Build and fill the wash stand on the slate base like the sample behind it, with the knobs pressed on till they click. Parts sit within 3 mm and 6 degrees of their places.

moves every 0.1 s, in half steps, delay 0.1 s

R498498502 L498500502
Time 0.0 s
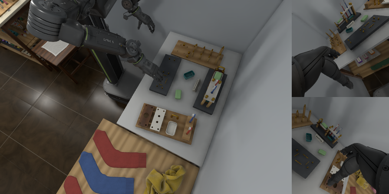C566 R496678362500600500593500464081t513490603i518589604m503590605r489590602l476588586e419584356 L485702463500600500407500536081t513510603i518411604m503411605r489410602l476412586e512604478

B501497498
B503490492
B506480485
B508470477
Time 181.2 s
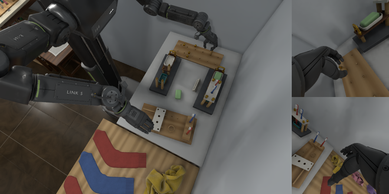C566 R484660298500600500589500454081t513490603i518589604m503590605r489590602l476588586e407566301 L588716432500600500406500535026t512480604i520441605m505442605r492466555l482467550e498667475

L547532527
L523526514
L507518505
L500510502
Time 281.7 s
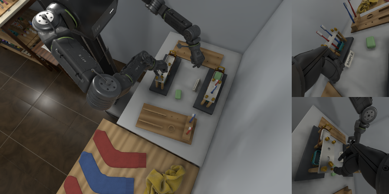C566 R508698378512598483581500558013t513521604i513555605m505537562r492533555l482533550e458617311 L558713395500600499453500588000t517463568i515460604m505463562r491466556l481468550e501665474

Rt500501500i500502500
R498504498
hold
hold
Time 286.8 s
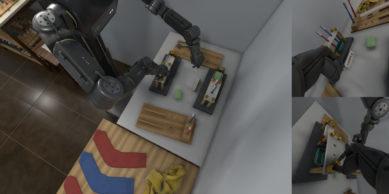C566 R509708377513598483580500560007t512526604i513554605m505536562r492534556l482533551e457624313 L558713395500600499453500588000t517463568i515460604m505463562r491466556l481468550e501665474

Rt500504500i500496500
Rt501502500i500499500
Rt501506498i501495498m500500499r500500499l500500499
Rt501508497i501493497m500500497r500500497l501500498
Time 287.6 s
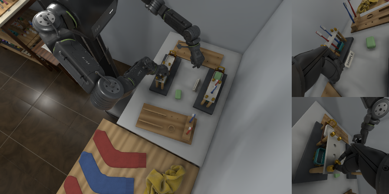C566 R509708377513598483580500560003t512529604i513551605m505537559r492534553l483533548e457624313 L558713395500600499453500588000t517463568i515460604m505463562r491466556l481468550e501665474

hold
Rm500500497r500500498l500500498
hold
R498494500
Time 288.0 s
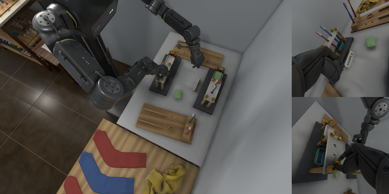C566 R509708377513598483580500560002t512529604i513551605m505537557r492533551l482533546e457625313 L558713395500600499453500588000t517463568i515460604m505463562r491466556l481468550e501665474

R498488500m500501498r500501498l500501498
R498478500
R496470501502502500500
R494460499505502503500
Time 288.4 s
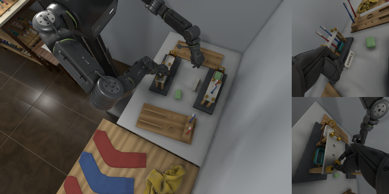C566 R509707377513598483580500559003t512529604i513551605m505538554r492534548l482534544e457624313 L558713395500600499453500588000t517463568i515460604m505463562r491466556l481468550e501665474

R491456495511504506500r500501499l500501500
R482458489520504513500
R472466480529506515500
R464476476538508520500t501507498i501494498
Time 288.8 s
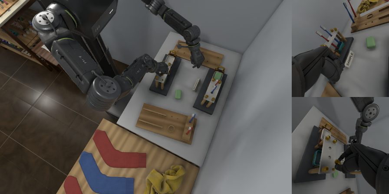C566 R508700376509599488581499558003t512529604i513551605m505538553r492535548l482535543e456619310 L558713395500600499453500588000t517463568i515460604m505463562r491466556l481468550e501665474

R459486474540510522500i501493498
R459496474542512523500t501508498r499501500
R462504476543512525500
R464512476543510525500
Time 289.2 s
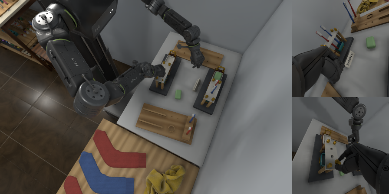C566 R502697373497599510585497553003t512529604i513551605m505538553r492535547l482535543e448614303 L558713395500600499453500588000t517463568i515460604m505463562r491466556l481468550e501665474

R465518475543510525500
R464526476542510523500
R464536476542512523500e527482514
R464550476542512523500e521518515
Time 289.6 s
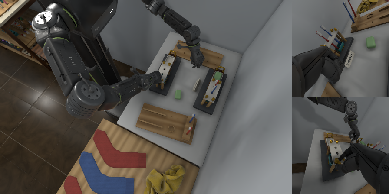C566 R495700369485592535588497547003t512529604i513552605m505538553r491536548l482535544e447609302 L558713395500600499453500588000t517463568i515460604m505463562r491466556l481468550e501665474

R462568476542512523500e508554513
R460596478538508522500e494594515
R460618480534508519500e486622523
R469628485525506516500e481634534
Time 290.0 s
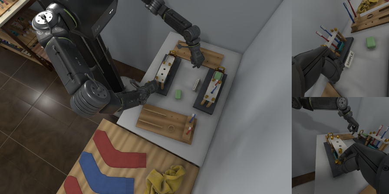C566 R489710366477578558592498540003t512529604i513552605m505538553r491536548l482535544e448616304 L558713395500600499453500588000t517463568i515460604m505463562r491466556l481468550e501665474

R478622489518506511500e479630542
R487602496511504506500e479608544
R492576499e482582537
R496548501e486554527
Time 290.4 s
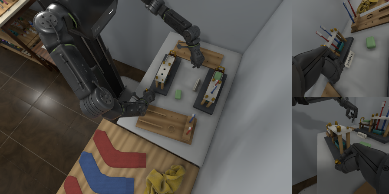C566 R485730364472567569593500538003t512529604i513552605m505538553r491536548l482535544e445637310 L558713395500600500453500588000t517463568i515460604m505463562r491466556l481468550e501665474

R498526500500502500500e490532516
R498512500e493518509
Re494510503
hold
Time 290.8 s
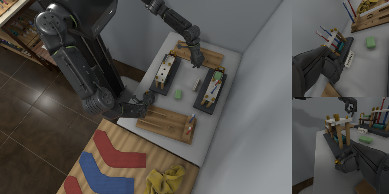C566 R485737364472566570593500537003t512529604i513552605m505538553r491536548l482535544e443644314 L558713395500600499453500588000t517463568i515460604m505463562r491466556l481468550e501665474

R500500500
hold
hold
hold
hold
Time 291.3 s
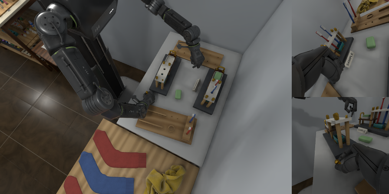C566 R485737364473567569593500537003t512529604i513552605m505538553r491536548l482535544e442645314 L558713395500600499453500588000t517463568i515460604m505463562r491466556l481468550e501665474

R498504500
R498508500
R498510502e493516509
R498510502e493516509
R496510503e493514509
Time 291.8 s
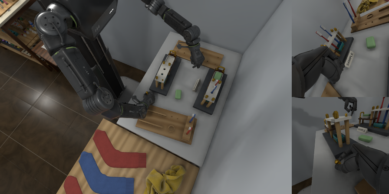C566 R485739364473567569593500537003t512529604i513552605m505538553r491536548l482535544e442647315 L558713395500600499453500588000t517463568i515460604m505463562r491466556l481468550e501665474

R498508500e499510508
R498506500e501508508
R498504500e503506506
R498504500e503506506
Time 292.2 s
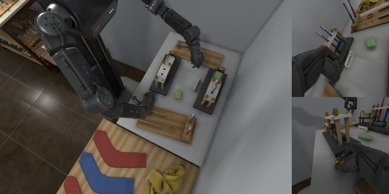C566 R485740364473567569593500537003t512529604i513552605m505538553r491536548l482535544e441648316 L558713395500600500453500588000t517463568i515460604m505463562r491466556l481468550e501665474

R498506500e503506506
Re501508506
R498504502t502506498i501494498
R498498502t501508497i501492498
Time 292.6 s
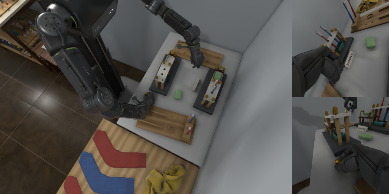C566 R485741364473567569593500537003t513529604i513552605m505538553r491536548l482535544e442649316 L558713395500600499453500588000t517463568i515460604m505463562r491466556l481468550e501665474

hold
Rt500508498
hold
hold
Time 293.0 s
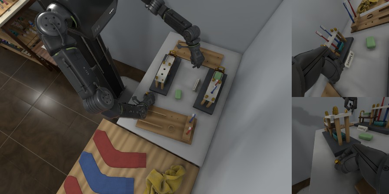C566 R485741364473567569593500537003t513529604i513551605m505538553r491536548l482535544e441649316 L558713395500600499453500588000t517463568i515460604m505463562r491466556l481468550e501665474

hold
R498500500t500504499i501496499m500500501r500500501
R500500498m500499502r500499502l501499501
R500500498i500496499m500499503l501499502
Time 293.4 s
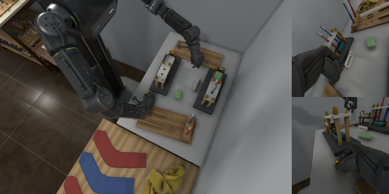C566 R485741364473567569593500537003t513529605i513552605m505538554r491536548l482535544e441649316 L558713395500600499453500588000t517463568i515460604m505463562r491466556l481468550e501665474

R499500496r500499502
hold
Rt500503499i501497499
R498500500t499501500i500499500
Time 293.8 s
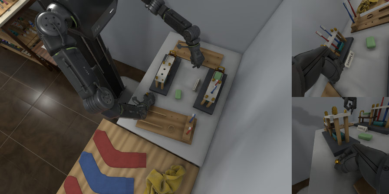C566 R485741363473567569593500537003t513529605i513552605m505537556r491535550l482534545e441649316 L558713395500600499453500588000t517463568i515460604m505463562r491466556l481468550e501665474

Rt500499500i500501500r500500499
Rt500498500i500501500m500500499
Rt500497500i500502500
Ri500502500
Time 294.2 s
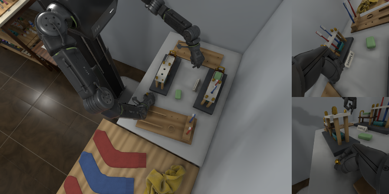C566 R485741363473567569593500537005t514528605i513553605m505537556r491535550l482534545e441649316 L558713395500600499453500588000t517463568i515460604m505463562r491466556l481468550e501665474

Rt499493500i500506500m500500501r500500501
Rt499492500i500506500m500500502r500500502l500500501
Rt498492500i499505500m500500505l500500502
Ri499501500m500500505r500500502l500500502
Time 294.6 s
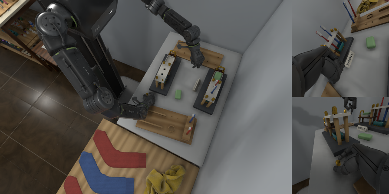C566 R485741363473567569593500537014t514522605i513559605m505537557r491535551l482534546e441649316 L558713395500600499453500588000t517463568i515460604m505463562r491466556l481468550e501665474

Rm500500504l500500503
Rt499499500i500498500r500499504l501499503
Rt500505499i501496499r500499503
Rt500510498i501492498m500500498r500500499l500500499
